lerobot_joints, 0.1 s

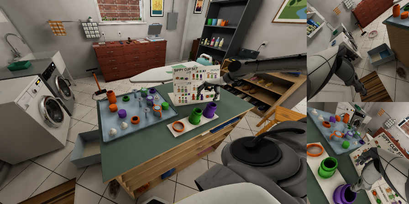R joints 50 120 -70 113 129 -33 -33, 447 -596 170, 0 0 -100, 92 39 0, 78, tips 11 4 134, 26 98 136, 7 98 135, -11 43 71. L joints -14 72 41 134 77 -90 28, 424 524 251, 0 0 -100, -100 0 0, 104, tips 9 10 133, 25 -112 135, 6 -113 135, -11 -113 131. Torso joints 728. Base. Head -27 40. Camera 127 -38 577, 68 -35 -64, -45 -89 0
{"right_j1.pos": 49.7, "right_j2.pos": 120.1, "right_j3.pos": -70.0, "right_j4.pos": 113.0, "right_j5.pos": 129.4, "right_j6.pos": -32.7, "right_j7.pos": -32.8, "right_grip.pos": 75, "right_thumb_x.pos": 10.9, "right_thumb_y.pos": 3.8, "right_thumb_z.pos": 134.2, "right_index_x.pos": 25.8, "right_index_y.pos": 98.1, "right_index_z.pos": 135.6, "right_middle_x.pos": 6.8, "right_middle_y.pos": 98.3, "right_middle_z.pos": 135.4, "right_ring_x.pos": -10.7, "right_ring_y.pos": 43.5, "right_ring_z.pos": 70.8, "left_j1.pos": -13.5, "left_j2.pos": 72.4, "left_j3.pos": 41.5, "left_j4.pos": 133.8, "left_j5.pos": 77.4, "left_j6.pos": -89.6, "left_j7.pos": 28.1, "left_grip.pos": 100, "left_thumb_x.pos": 8.8, "left_thumb_y.pos": 9.9, "left_thumb_z.pos": 133.1, "left_index_x.pos": 24.9, "left_index_y.pos": -112.5, "left_index_z.pos": 134.8, "left_middle_x.pos": 6.5, "left_middle_y.pos": -112.6, "left_middle_z.pos": 135.3, "left_ring_x.pos": -11.4, "left_ring_y.pos": -113.3, "left_ring_z.pos": 131.3, "t1.pos": 728.3, "forward.pos": 0.0, "left.pos": 0.0, "turn_left.pos": 0.0, "pan.pos": -27.0, "tilt.pos": 40.1}

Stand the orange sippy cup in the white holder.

{"right_j1.pos": 46.8, "right_j2.pos": 115.8, "right_j3.pos": -62.9, "right_j4.pos": 118.1, "right_j5.pos": 114.2, "right_j6.pos": -31.2, "right_j7.pos": -14.0, "right_grip.pos": 76, "right_thumb_x.pos": 11.2, "right_thumb_y.pos": 3.6, "right_thumb_z.pos": 134.2, "right_index_x.pos": 25.8, "right_index_y.pos": 98.3, "right_index_z.pos": 135.5, "right_middle_x.pos": 6.8, "right_middle_y.pos": 98.5, "right_middle_z.pos": 135.4, "right_ring_x.pos": -10.6, "right_ring_y.pos": 43.5, "right_ring_z.pos": 71.0, "left_j1.pos": -13.5, "left_j2.pos": 72.3, "left_j3.pos": 41.6, "left_j4.pos": 133.9, "left_j5.pos": 77.5, "left_j6.pos": -89.7, "left_j7.pos": 28.1, "left_grip.pos": 100, "left_thumb_x.pos": 8.8, "left_thumb_y.pos": 9.9, "left_thumb_z.pos": 133.1, "left_index_x.pos": 24.9, "left_index_y.pos": -112.5, "left_index_z.pos": 134.8, "left_middle_x.pos": 6.5, "left_middle_y.pos": -112.6, "left_middle_z.pos": 135.3, "left_ring_x.pos": -11.4, "left_ring_y.pos": -113.3, "left_ring_z.pos": 131.3, "t1.pos": 728.2, "forward.pos": 0.0, "left.pos": 0.0, "turn_left.pos": 0.0, "pan.pos": -27.0, "tilt.pos": 40.1}
